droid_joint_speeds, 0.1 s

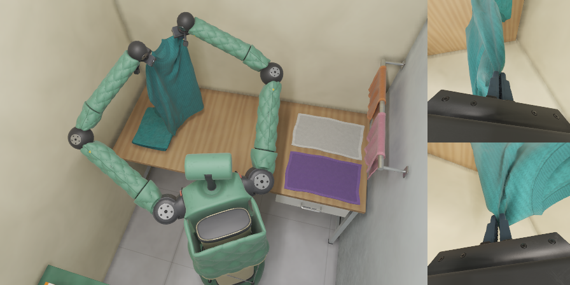R joints 125 27 -87 76 -85 87 -134, 894 -82 1549, 55 14 -82, -12 99 9, 6. L joints 125 37 -78 93 94 -96 9, 756 123 1569, 56 -12 -82, 66 66 36, 2. Torso joints 671. Base. Camera -567 40 2698, 54 -7 -84, -28 -96 -10

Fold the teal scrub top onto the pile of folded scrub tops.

[-0.03, -0.11, -0.01, -0.24, -0.03, 0.02, -0.34, 0.94, 0.01, -0.08, 0.02, 0.04, 0.01, 0.00, 0.60, 1.00, 0.000, 0.000, 0.000, 0.00]
